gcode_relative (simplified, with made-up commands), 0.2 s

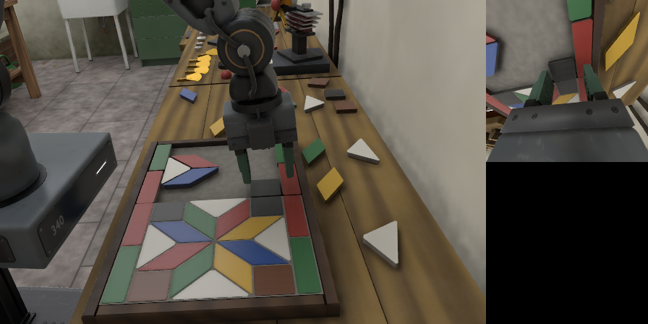R 502 8 43, 10 1 -99, 99 11 10, 52. Camera 541 -527 365, -12 86 -50, 99 10 -6

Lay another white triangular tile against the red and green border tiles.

G91 G1 X22.0 Y18.0 Z6.1 A-0.3 B0.5 C1.3 S57.6
